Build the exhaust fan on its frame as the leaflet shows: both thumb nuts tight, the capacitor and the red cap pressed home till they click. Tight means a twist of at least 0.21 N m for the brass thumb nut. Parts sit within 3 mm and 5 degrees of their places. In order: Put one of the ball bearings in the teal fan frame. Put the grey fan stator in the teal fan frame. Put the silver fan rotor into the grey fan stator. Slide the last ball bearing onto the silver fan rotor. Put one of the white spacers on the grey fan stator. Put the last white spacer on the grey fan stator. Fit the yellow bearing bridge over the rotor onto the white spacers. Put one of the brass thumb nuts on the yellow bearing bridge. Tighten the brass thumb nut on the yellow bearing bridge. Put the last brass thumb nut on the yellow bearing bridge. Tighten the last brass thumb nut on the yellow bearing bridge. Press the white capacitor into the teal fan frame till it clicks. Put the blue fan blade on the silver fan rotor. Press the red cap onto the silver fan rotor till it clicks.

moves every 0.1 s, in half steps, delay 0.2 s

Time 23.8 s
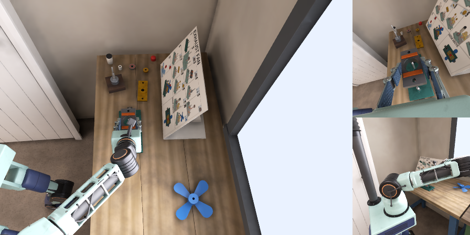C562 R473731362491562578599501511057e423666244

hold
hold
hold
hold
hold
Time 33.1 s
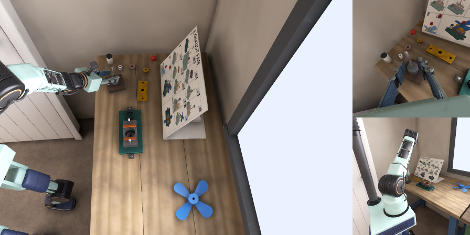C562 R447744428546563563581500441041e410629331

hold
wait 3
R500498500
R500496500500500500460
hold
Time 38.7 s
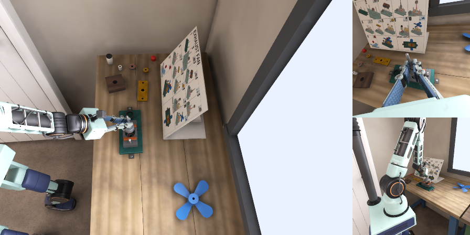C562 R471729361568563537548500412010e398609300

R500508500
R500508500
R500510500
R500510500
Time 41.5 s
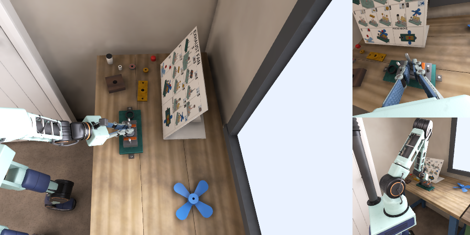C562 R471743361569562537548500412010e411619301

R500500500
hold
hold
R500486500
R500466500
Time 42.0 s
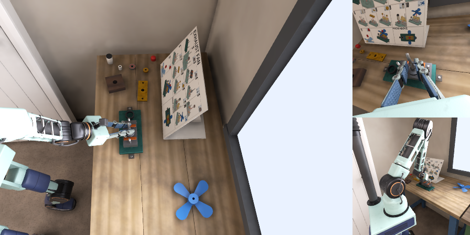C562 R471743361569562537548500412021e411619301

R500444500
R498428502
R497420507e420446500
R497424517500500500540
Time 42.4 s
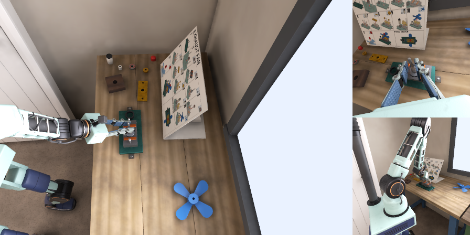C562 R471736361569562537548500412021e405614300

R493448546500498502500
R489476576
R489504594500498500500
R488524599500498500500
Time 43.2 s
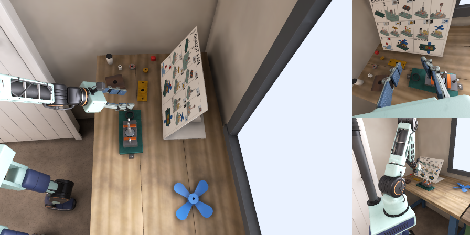C562 R468724387567563539549500413061e395610314

R490536598500498500500
R492536596
R490536598
R490536596
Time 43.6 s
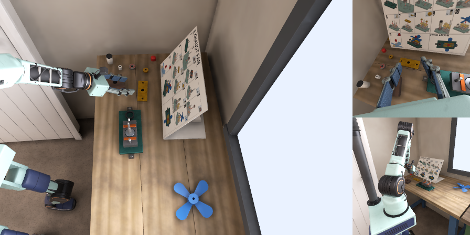C562 R466732409567564539550500414061e400620330

R490534596500498500500
R492534598
R491534594
R490532586500498500500
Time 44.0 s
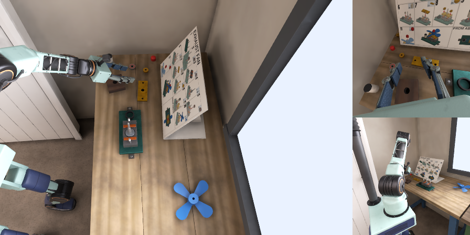C562 R464740431566564539551500414061e401632345

R489526572
R493518553502496502500
R495512536
R497506523
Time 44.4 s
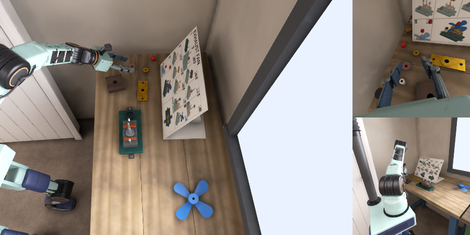C562 R462748449566565539551499414061e400646357

R497502513
hold
hold
hold
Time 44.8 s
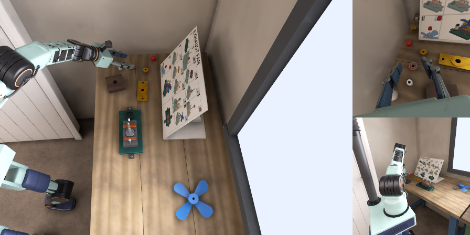C562 R461749455565565540553501415061e400650359

hold
R505510503500500500492
R509520506
R514530509
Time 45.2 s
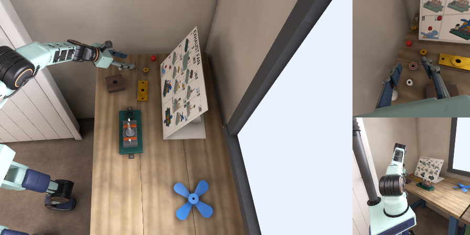C562 R461749455565565541553501415061e400650359

R514534509
R512532508
R507528505
R505520503
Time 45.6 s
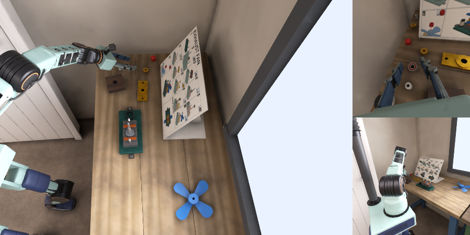C562 R464756457565565540553501415053e401656361

R502514502500500498500
R500508500
hold
hold
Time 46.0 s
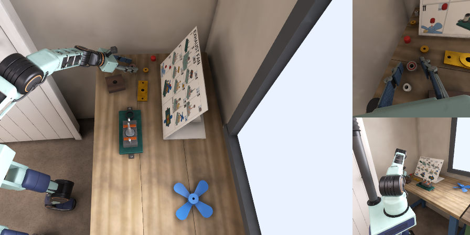C562 R465760458565564540553500415053e402661363

hold
R500500500500500500463
hold
hold
hold
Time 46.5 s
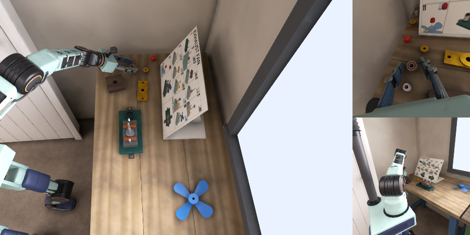C562 R465760458565564540553500415048e401661363

hold
hold
hold
hold
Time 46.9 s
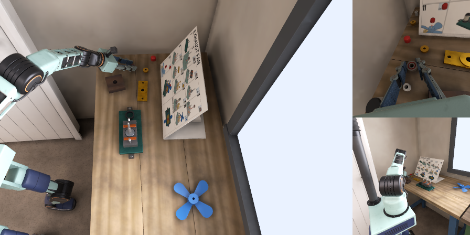C562 R465760458565564540553500415030e401661363

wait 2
R500486500
R501470496e495474495
R503458477500502502500
R505454456500504500500
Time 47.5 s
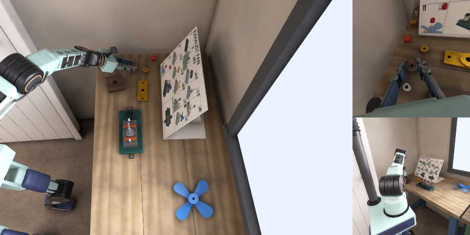C562 R465759458565564540553500415030e401660363

R510454432498506500500
R511456418498508500500
R514456409500510500500
R513458407500510500500
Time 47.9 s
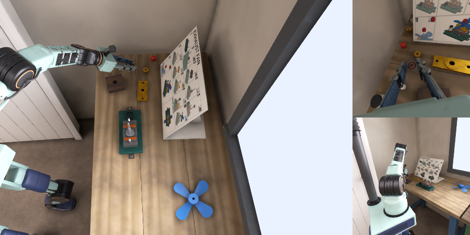C562 R466750449566564539551500414030e402648357

R513460405498510502500
R513460405498510502500
R513460407498510500500
R513460407500510500500
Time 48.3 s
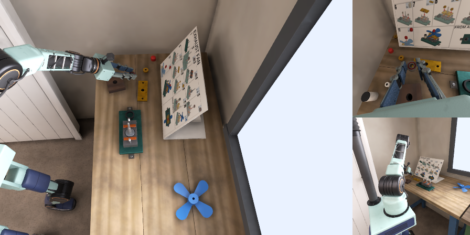C562 R469740428568564535545501411030e402633345

R513462407500510500500
R513464405498510500500e476450452
R510466404498510500500
R508466404500510500500
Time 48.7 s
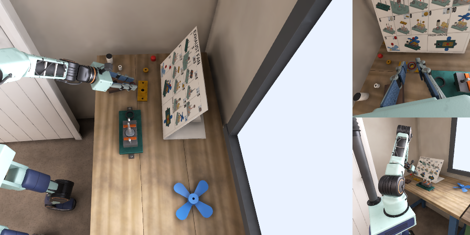C562 R471732408570564530539501408030e399621333

R510470402500510500500
R508474402498510500500
R507478407498510500500
R505480415498510500500
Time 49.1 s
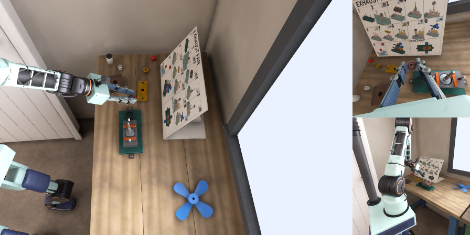C562 R473724386572564525532501405030e393611322

R504486430498508498500
R503490444500506500500
R502492463500504500500
R501494477
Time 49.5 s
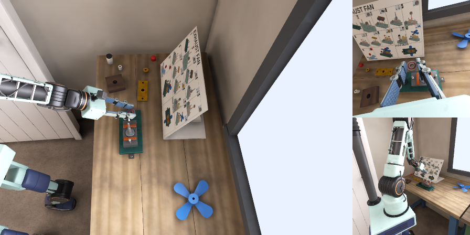C562 R474720368574565520526500403030e388605313

R502498489
hold
R500500500
hold
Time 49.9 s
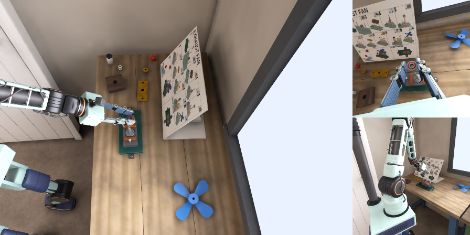C562 R474719362574565519524500403030e386604310

hold
R498504500
R496508499
R493510497500502500500
R493508497
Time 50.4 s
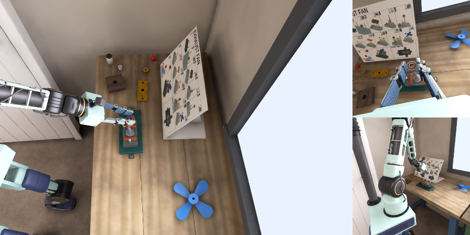C562 R474719362574565518524500403030e386604310

R494508499
R494508499
R493510497
R493510497
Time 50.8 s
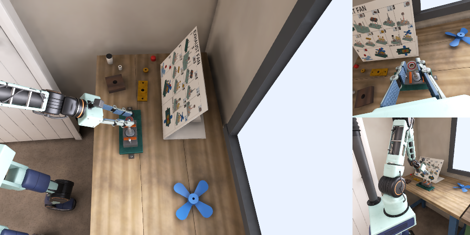C562 R472721361574565518523500403030e387604310

R498508498
R500508500
R500508500
R500508500
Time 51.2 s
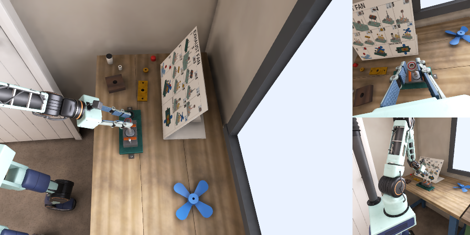C562 R471723361574565518523500403030e388605311

R500508500
R500508500
R500508500
R500510500
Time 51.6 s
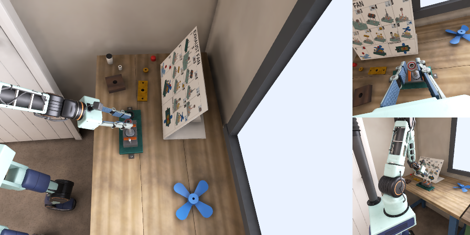C562 R471725361574565518523500403030e390606311

R500512500
R500510500
R500510500
R500512500
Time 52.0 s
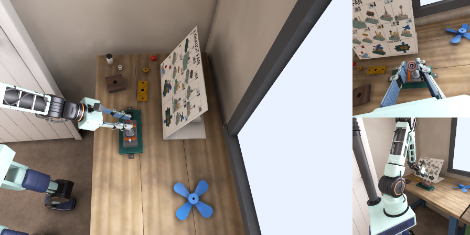C562 R471727361574565518523500403030e392607312

R500512500
R500510500
R500510500
R500510500
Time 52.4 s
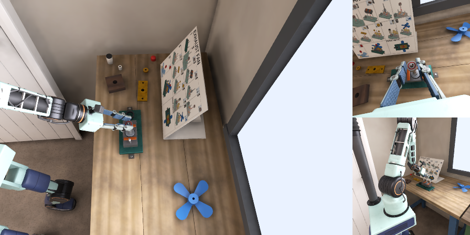C562 R471730361574565518523500403030e394608313

R500510500
R500510500
R500510500
R500508500
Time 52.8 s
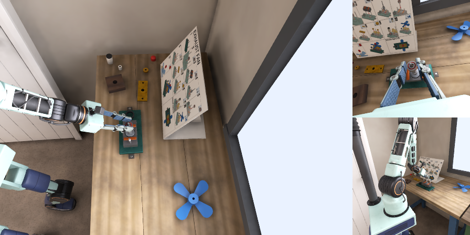C562 R471732361574565518523500403030e396610313

R500508500
R500508500
R500508500
R500508500
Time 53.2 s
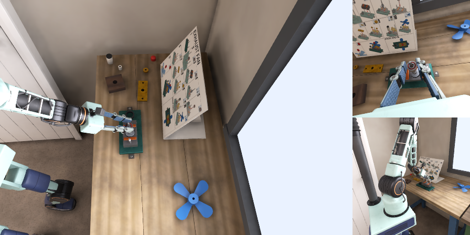C562 R471734361574565518523500403030e398611314

R500508500
R500510500
R500512500
R500510500e504506509
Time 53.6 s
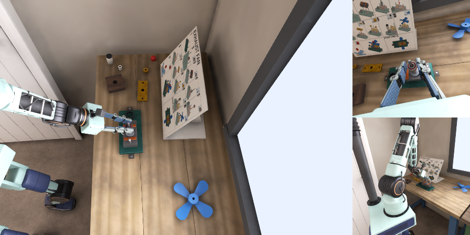C562 R471736361574565518523500403030e399612314

R500510500
R498512500
R500512498
R500510500
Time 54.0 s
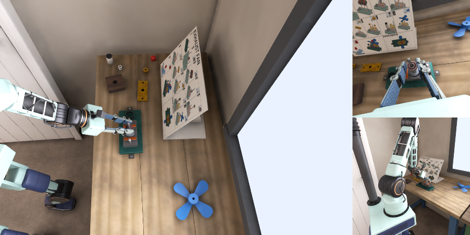C562 R471738361574565518523500403030e401614315

R500510500
R500510500
R500510500
R500510500
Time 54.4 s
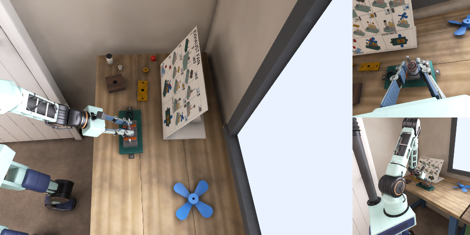C562 R471741361574565518523500403030e403616316

R500510500
R500508500
hold
hold
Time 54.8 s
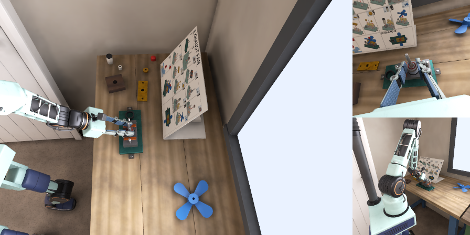C562 R471743361574565518523500403030e405617317

R500502500500500500510
R500502500500500500509
hold
hold
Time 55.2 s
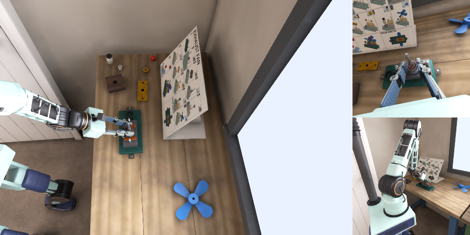C562 R471743361575564518523500403030e405617317

hold
hold
R500486500
R500468500
R500444498
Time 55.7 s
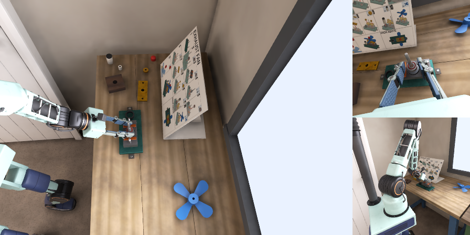C562 R471743361574564518523500403039e405618317

R500428500500498500500
R496420501500492500500
R494426501500486500500
R491444504500476500500
